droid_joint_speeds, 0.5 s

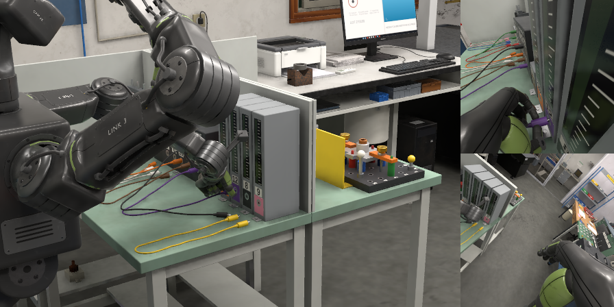R joints 142 49 -78 120 111 -105 75, 301 -167 440, 0 0 -100, 100 0 0, 96, tips 15 -12 123, 21 106 124, 4 106 125, -13 107 122, -28 104 102. L joints 89 22 -116 76 -128 86 -13, 626 231 36, 52 3 -86, 3 -100 -2, 1, tips 16 -35 105, 19 -58 108, 6 -44 63, -10 -43 56, -22 -42 51. Torso joints 378. Base. Camera -252 -1227 710, 49 81 -31, 85 -53 -3

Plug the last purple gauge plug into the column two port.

[0.00, 0.00, 0.00, 0.00, 0.00, 0.00, 0.00, 0.00, 0.000, 0.000, 0.000, 0.000, 0.000, 0.000, 0.000, 0.000, 0.000, 0.000, 0.000, 0.000, 0.000, 0.000, 0.000, -0.02, -0.05, -0.01, -0.11, -0.02, -0.04, -0.04, 1.00, 0.000, -0.003, -0.002, 0.001, 0.002, -0.002, 0.000, 0.000, 0.000, 0.000, 0.000, 0.000, 0.000, 0.000, 0.000, 0.000, -0.001, 0.000, 0.002]
